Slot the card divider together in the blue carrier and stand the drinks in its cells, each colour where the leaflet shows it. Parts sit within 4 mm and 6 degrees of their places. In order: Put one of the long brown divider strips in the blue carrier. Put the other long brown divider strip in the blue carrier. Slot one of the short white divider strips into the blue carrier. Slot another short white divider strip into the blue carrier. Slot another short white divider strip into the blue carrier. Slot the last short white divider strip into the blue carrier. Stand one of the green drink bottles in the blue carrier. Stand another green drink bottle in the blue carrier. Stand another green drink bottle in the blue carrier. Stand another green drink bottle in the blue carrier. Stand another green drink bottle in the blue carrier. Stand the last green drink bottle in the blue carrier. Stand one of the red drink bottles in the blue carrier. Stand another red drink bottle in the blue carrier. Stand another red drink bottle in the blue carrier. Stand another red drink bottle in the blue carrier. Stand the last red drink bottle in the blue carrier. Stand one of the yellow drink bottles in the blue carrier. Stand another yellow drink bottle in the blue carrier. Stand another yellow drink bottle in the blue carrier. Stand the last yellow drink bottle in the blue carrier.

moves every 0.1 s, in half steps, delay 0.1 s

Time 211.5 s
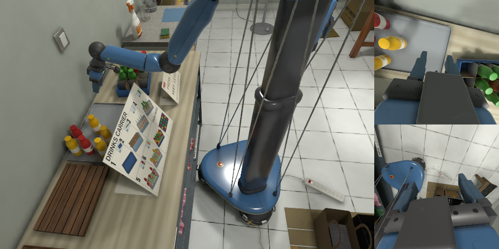C550 R669700567500600500597500525094e625665504 L367697482464593504510500600044e466654470

L455512399500500508500
L455514399500500508500
L453514400500500508500
L455514402501500507500
L457514405
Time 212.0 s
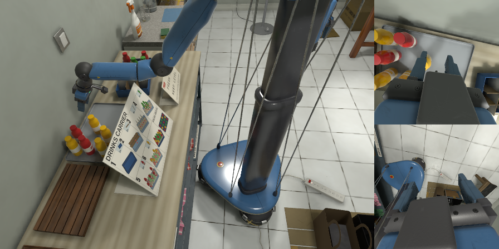C550 R669700567500600500597500525094e625665504 L354701454458591505510500599044e459649459

L462514412500500503500
L473510435
L482506459
L492502483
hold
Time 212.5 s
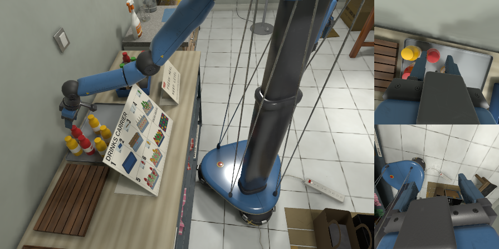C550 R669700567500600500597500525094e625665504 L345704434456590505510499599044e448639449

hold
hold
L500510497
L500522497
L499530499
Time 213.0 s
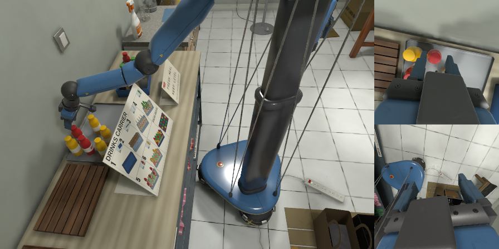C550 R669700567500600500597500525094e625665504 L345705433456590505510499599044e447638449

L500532500499500501494
L501526501
L501518501
L500508500500500500494
hold
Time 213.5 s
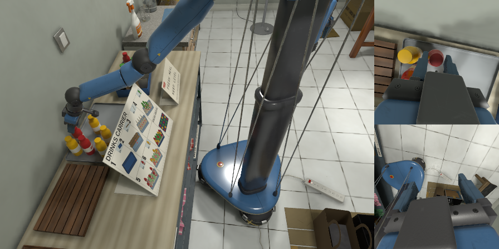C550 R669700567500600500597500525094e625665504 L345713433455589504510500599038e445636448

L499498499500500500494
hold
L500498500500500500494
hold
L500496500
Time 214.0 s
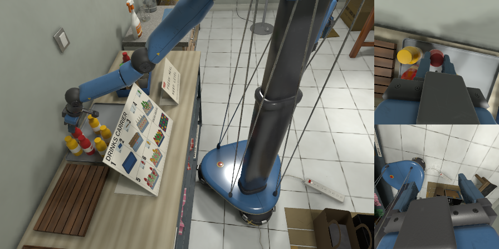C550 R669700567500600500597500525094e625665504 L345713433456590505510500599029e445635448

L500484500
L500466500
L500440500
L503418500
L507404507
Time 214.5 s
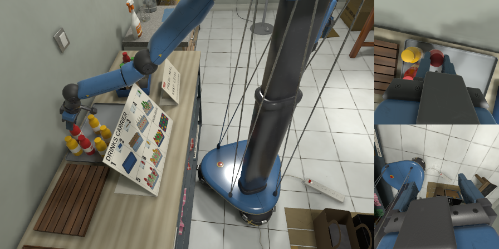C550 R669700567500600500597500525094e625665504 L345706433456590504510500599029e447638449

L514402517
L526410536
L539424551
L550442566
L557456573
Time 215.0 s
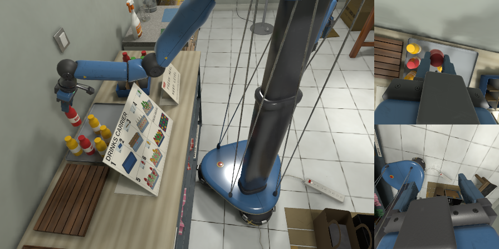C550 R669700567500600500597500525094e625665504 L351681440455589504510500599029e454645453

L560470579
L563480581
L564488583
L564494583
L563498584
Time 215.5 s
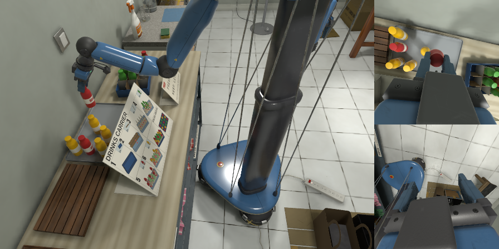C550 R669700567500600500597500525094e625665504 L367673461455589504510500600029e466654462

L564502583
L564504583
L563506581
L563508581
L563508581
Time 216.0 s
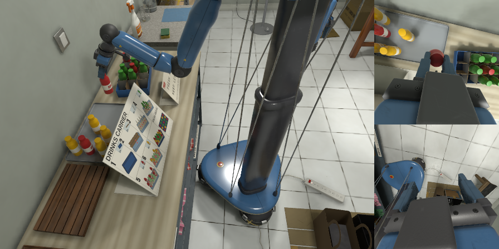C550 R669700567500600500597500525094e625665504 L385674484455589504510500600029e480660470

L561510580
L563512579
L564512580
L561512580
L558512574
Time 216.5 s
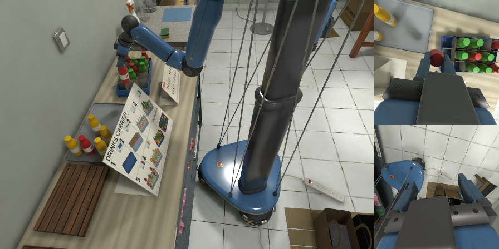C550 R669700567500600500597500525094e625665504 L402677506455589504510500600029e491663474

L554512567
L539508549
L524504530
L511502514
hold
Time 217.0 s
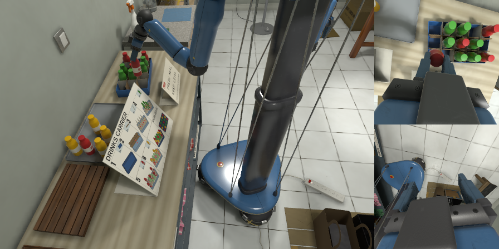C550 R669700567500600500597500525094e625665504 L414680522455589504510500599029e497664476

hold
hold
L500510500
L500528500
L501554499500500497500
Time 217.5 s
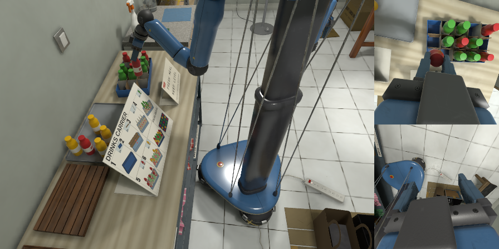C550 R669700567500600500597500525094e625665504 L414681522455589505510500599029e497664476

L501576499
L500588500501500499500
L500594500501500499500
L501582499
L503566500
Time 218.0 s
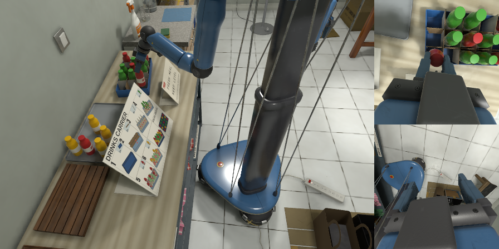C550 R669700567500600500597500525094e625665504 L414702522457590505510499599029e502665472

L501542501
L500522500500500500515
L501508499
hold
hold
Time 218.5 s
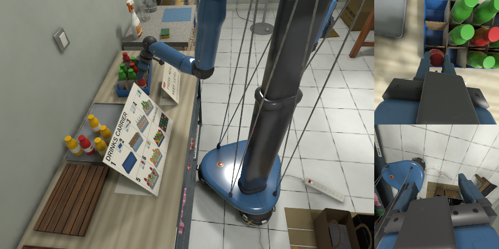C550 R669700567500600500597500525094e625665504 L414713522457590505510499599029e503665471

hold
hold
hold
hold
L500476500
L497454497
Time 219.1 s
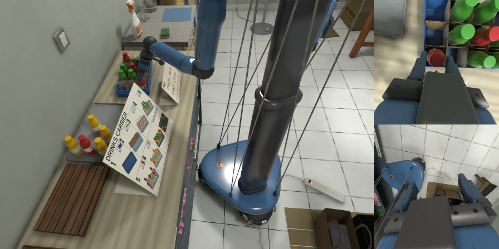C550 R669700567500600500597500525094e625665504 L415713522457590505510499599044e503666471

L486448483500500497500
L472452463
L455462443499500493500
L446474427497500486500
L442482420497498480500
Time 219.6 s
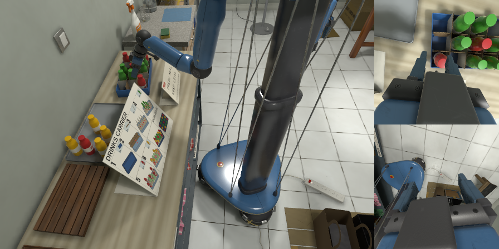C550 R669700567500600500597500525094e625665504 L409701515460592505510499599044e499665472

L440488419497498480500
L440490419499498482500
L443492419497498483500
L442494417497500489500
L440494416499500493500
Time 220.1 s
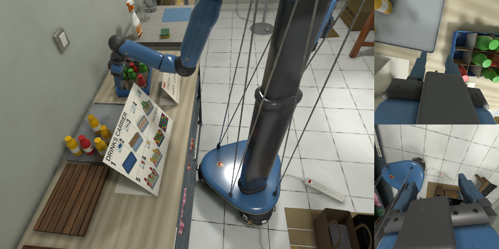C550 R669700567500600500597500525094e625665504 L393698493477597503509499600044e481661472

L443496416
L445498414
L447502412499498501500
L450504409499500504500
L459508406498500507500
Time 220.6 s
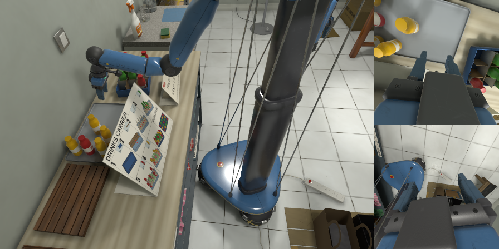C550 R669700567500600500597500525094e625665504 L377697469480598503508499600044e467655466

L467512403500500506500
L470512403500502506500
L467512403
L467514403500500503500
L467512403500500503500
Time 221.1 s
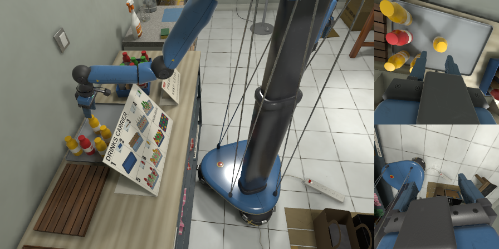C550 R669700567500600500597500525094e625665504 L367701442476597503510500600044e460649455

L473514406
L480514416499500501500
L487512440
L492506463
L497502483
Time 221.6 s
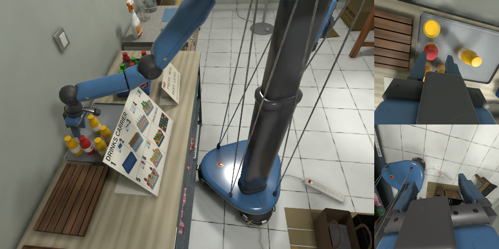C550 R669700567500600500597500525094e625665504 L360705419475597503510500600044e450639444

hold
L500500500
hold
hold
L499510499
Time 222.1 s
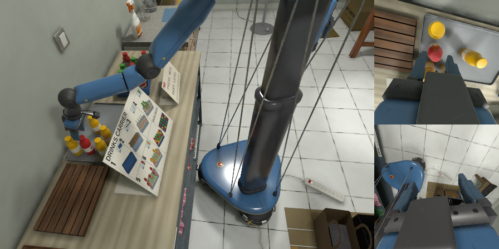C550 R669700567500600500597500525094e625665504 L360705417475597503510500600044e450638442

L499520499
L500528500
L500532500500500500494
L500528500
L501518499
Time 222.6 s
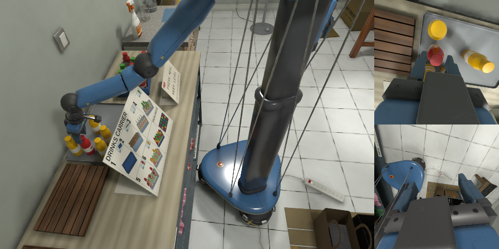C550 R669700567500600500597500525094e625665504 L360712417475597503510500600044e448636442

L501508499500500500494
L500502500
L500498500500500500494
hold
L500498500500500500494
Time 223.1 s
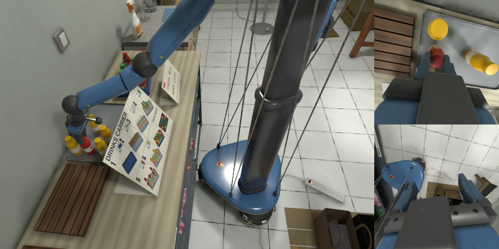C550 R669700567500600500597500525094e625665504 L360714417475597503510500600029e447635441

hold
L500496500501500501494
L500484500
L500466500
L500440506
L505418514
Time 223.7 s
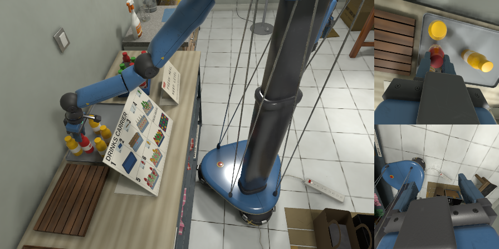C550 R669700567500600500597500525094e625665504 L360708417474597503510499600029e448637442

L510408530
L511412545
L515420561
L519432577
L520444587
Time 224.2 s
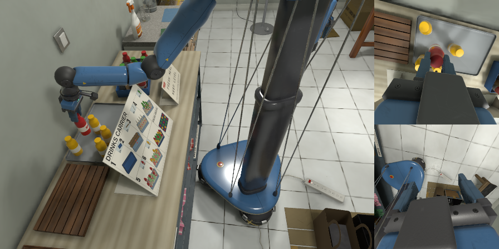C550 R669700567500600500597500525094e625665504 L363685428474597503510500600029e453643447

L521454591
L523466595
L523472598
L523480601
L524484602500500500500
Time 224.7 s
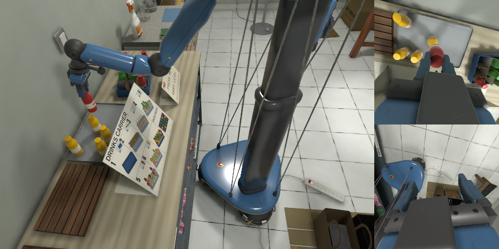C550 R669700567500600500597500525094e625665504 L369675454474597503510500600029e457648458

L526490601
L524494599
L523500601
L523502601
L524506599
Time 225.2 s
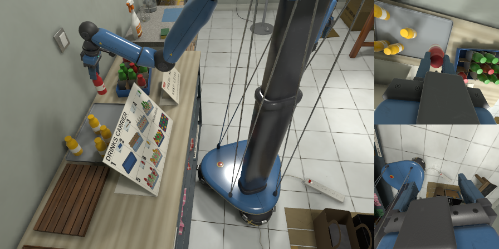C550 R669700567500600500597500525094e625665504 L375674482474597503510500600029e462651470

L526510601
L524512599
L523516598
L521518594
L520518584
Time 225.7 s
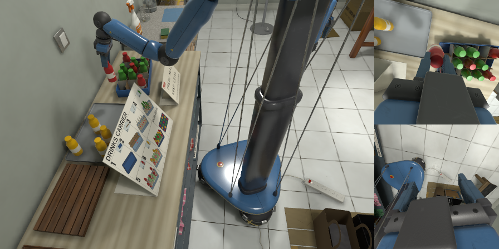C550 R669700567500600500597500525094e625665504 L382678510474597502510500600029e465652481

L516516560
L509510535
L504504516
hold
hold
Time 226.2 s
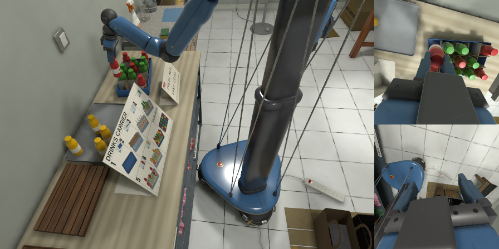C550 R669700567500600500597500525094e625665504 L384681522474597503510500600029e467651487

hold
L501510499
L501528499
L501554499
L500574500
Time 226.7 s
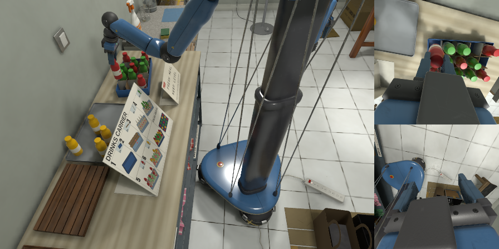C550 R669700567500600500597500525094e625665504 L385685521474597503510500600029e468652486

L500590500
L500594500
L500582500
L501566499
L501542499
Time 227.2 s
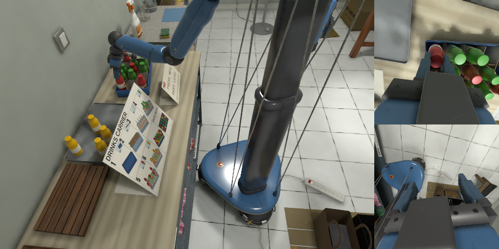C550 R669700567500600500597500525094e625665504 L384709521474597503510500600029e471654484

L501522499500500500515
hold
hold
hold
hold
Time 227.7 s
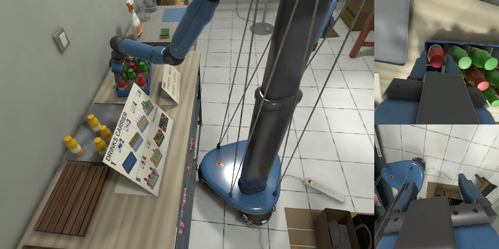C550 R669700567500600500597500525094e625665504 L385714521474597503510500600044e471654484

hold
L500478500
L500454497
L496440482500502500500
L489440460
L480452433499506501500
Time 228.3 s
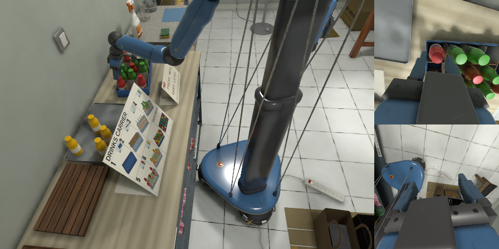C550 R669700567500600500597500525094e625665504 L384705520474597503510500599044e471655484

L471468411500508503500
L470484401500510503500
L469494399500512503500
L470500401500512503500
L470504401500510503500
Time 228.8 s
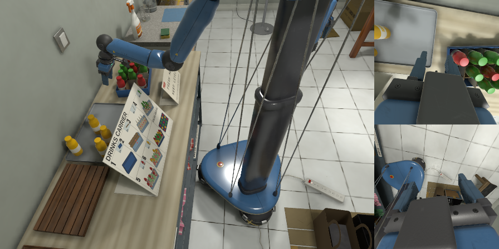C550 R669700567500600500597500525094e625665504 L377698496472596505519500598044e470655475

L469508402501510504500
L469510402501512504500
L470512401500512503500
L472516402500510503500
L471518408500508503500
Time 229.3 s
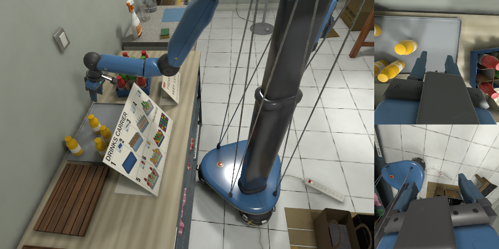C550 R669700567500600500597500525094e625665504 L369700469471595509529500596044e465654464

L474520416500504503500
L481514438
L489508460
L495504483
hold
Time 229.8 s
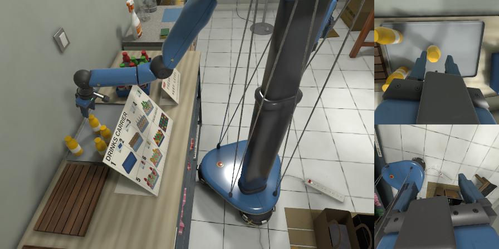C550 R669700567500600500597500525094e625665504 L363704449469595511533500594044e460649456

hold
hold
L500510500
L500520497
L500528497500502500500
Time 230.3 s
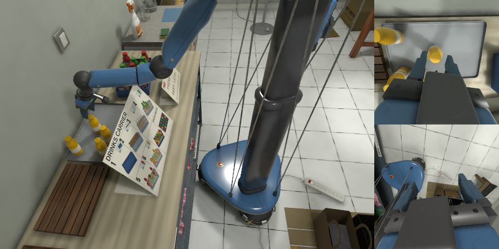C550 R669700567500600500597500525094e625665504 L363706449469595511533500594044e459649456

L500532500500502500494
L500526500
L500518500
L500508500
L500502500500500500494
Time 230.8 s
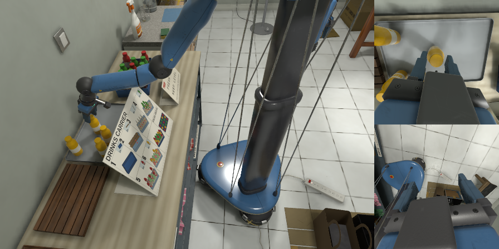C550 R669700567500600500597500525094e625665504 L363713449469595511534500594037e459649456

hold
L500500500500498500494
hold
hold
L500484500500502500494
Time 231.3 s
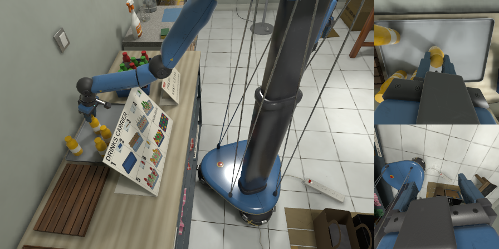C550 R669700567500600500597500525094e625665504 L363713449469595511533500594029e459649456

L501466501
L504442513
L508426528
L513424551
L522434571
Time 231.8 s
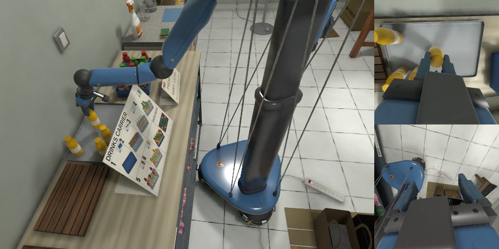C550 R668700567500600500597500525094e625665504 L363702452469595511534500594029e460650457

L524444585
L524454591
L524462594
L524468594
L526472595
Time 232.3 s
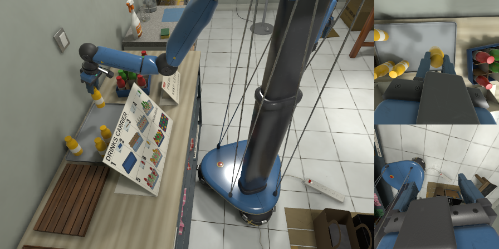C550 R669700567500600500597500525094e625665504 L370687474469595511533500594029e465653466

L526474598
L526478598500500500500
L527480599
L526482598
L526484598
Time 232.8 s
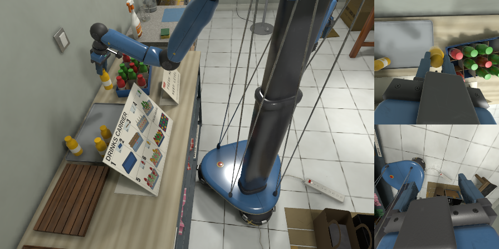C550 R669700567500600500597500525094e625665504 L377681501469595510533500594029e467654476

L527488597
L528490598
L527490599
L527490599
L527494599
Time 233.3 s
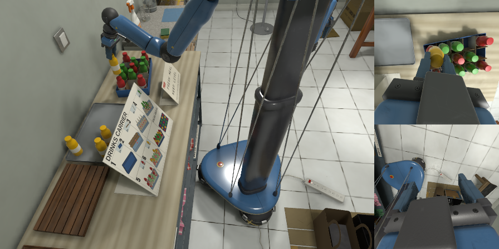C550 R669700567500600500597500525094e625665504 L384678529469595511533500594029e468652488

L527496599
L527498599
L527500599
L528502598
L527504597
